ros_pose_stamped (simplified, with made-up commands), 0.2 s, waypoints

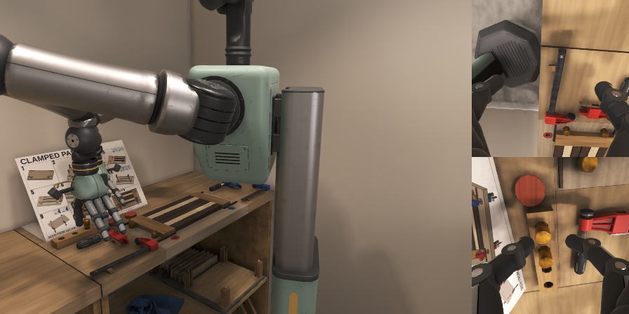R 571 -128 955, -11 3 -99, -91 40 11, 33, tips 0 -27 145, 23 103 129, 0 24 146, -23 103 129. L 408 152 1022, 0 1 -100, 91 -41 0, 99, tips 0 59 145, 23 -102 129, 0 -58 146, -23 -102 129. Base. Camera -119 852 1413, 20 -95 -24, -98 -21 1
right_pose: {position: {x: 0.5711, y: -0.1276, z: 0.9554}, orientation: {x: 0.548, y: -0.835, z: -0.044, w: 0.036}}
right_gripper: {position: 0.0332}
right_thumb: {thumb_x: 0.0000, thumb_y: -0.0268, thumb_z: 0.1450}
right_index: {index_x: 0.0230, index_y: 0.1029, index_z: 0.1288}
right_middle: {middle_x: 0.0000, middle_y: 0.0241, middle_z: 0.1461}
right_ring: {ring_x: -0.0230, ring_y: 0.1025, ring_z: 0.1290}
left_pose: {position: {x: 0.4078, y: 0.1515, z: 1.0223}, orientation: {x: -0.839, y: -0.544, z: -0.002, w: 0.003}}
left_gripper: {position: 0.0989}
left_thumb: {thumb_x: 0.0000, thumb_y: 0.0590, thumb_z: 0.1452}
left_index: {index_x: 0.0230, index_y: -0.1022, index_z: 0.1293}
left_middle: {middle_x: 0.0000, middle_y: -0.0577, middle_z: 0.1465}
left_ring: {ring_x: -0.0230, ring_y: -0.1024, ring_z: 0.1291}
base: {forward: 0.0000, left: 0.0000, turn_left: 0.000}

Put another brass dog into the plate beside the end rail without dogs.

right_pose: {position: {x: 0.5768, y: -0.1211, z: 0.9538}, orientation: {x: 0.548, y: -0.834, z: -0.044, w: 0.038}}
right_gripper: {position: 0.0337}
right_thumb: {thumb_x: 0.0000, thumb_y: -0.0264, thumb_z: 0.1452}
right_index: {index_x: 0.0230, index_y: 0.1032, index_z: 0.1293}
right_middle: {middle_x: 0.0000, middle_y: 0.0247, middle_z: 0.1462}
right_ring: {ring_x: -0.0230, ring_y: 0.1028, ring_z: 0.1284}
left_pose: {position: {x: 0.4074, y: 0.1515, z: 1.0225}, orientation: {x: -0.839, y: -0.544, z: -0.002, w: 0.003}}
left_gripper: {position: 0.0996}
left_thumb: {thumb_x: 0.0000, thumb_y: 0.0594, thumb_z: 0.1451}
left_index: {index_x: 0.0230, index_y: -0.1020, index_z: 0.1290}
left_middle: {middle_x: 0.0000, middle_y: -0.0577, middle_z: 0.1464}
left_ring: {ring_x: -0.0230, ring_y: -0.1020, ring_z: 0.1292}
base: {forward: 0.0001, left: -0.0001, turn_left: 0.000}
